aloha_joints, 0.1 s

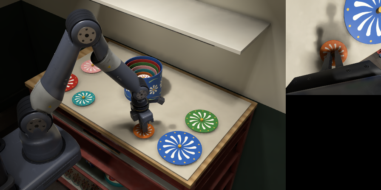R joints 32 39 104 2 31 -11, 411 -211 37, 10 -4 -99, -38 -92 0, 12. Torso joints 540. Base. Camera -368 -825 1038, 60 48 -64, 62 -78 0
[0.551, 0.684, 1.812, 0.036, 0.539, -0.186, 0.11, 0.540, 0.000, 0.000, 0.000]

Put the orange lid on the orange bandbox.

[0.511, 0.601, 1.815, 0.029, 0.620, -0.166, 0.07, 0.540, 0.000, 0.000, 0.000]
